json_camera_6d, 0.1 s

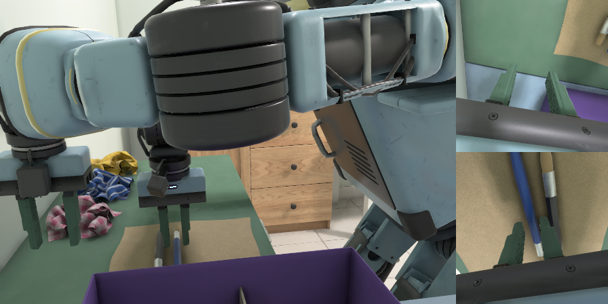R -92 152 698, 3 96 29, -99 7 -13, 22. L -237 116 539, 3 96 28, 99 -7 11, 40. Base. Camera 1153, -4 -96 -28
{"right": {"position": [-0.092, 0.152, 0.698], "rotation": [0.142, 0.280, -0.949, -0.989, 0.073, -0.127], "gripper": 0.022}, "left": {"position": [-0.237, 0.116, 0.539], "rotation": [-0.121, -0.278, 0.953, 0.992, -0.066, 0.107], "gripper": 0.040}, "base": [0.000, 0.000, 0.000]}

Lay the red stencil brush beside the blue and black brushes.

{"right": {"position": [-0.099, 0.127, 0.713], "rotation": [0.155, 0.280, -0.947, -0.987, 0.081, -0.138], "gripper": 0.024}, "left": {"position": [-0.237, 0.116, 0.539], "rotation": [-0.121, -0.278, 0.953, 0.992, -0.066, 0.107], "gripper": 0.040}, "base": [0.000, 0.000, 0.000]}
